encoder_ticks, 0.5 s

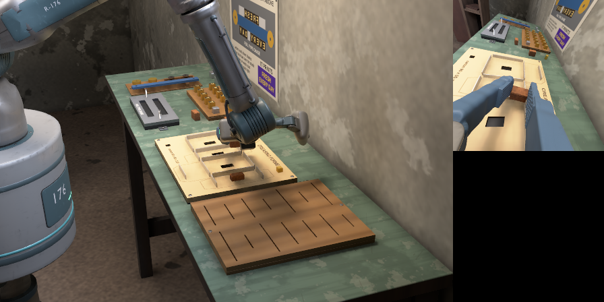R joints -4 57 99 70 65 24, 533 249 56, -18 85 -50, 98 22 2, 28. Torso joints 268. Base. Camera 680 -1115 651, -12 90 -42, 99 12 -3
2001,2700,3180,2847,2793,2321,28,268,0,0,2048

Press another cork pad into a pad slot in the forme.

2042,2747,3112,2697,2866,2314,0,268,0,0,2048
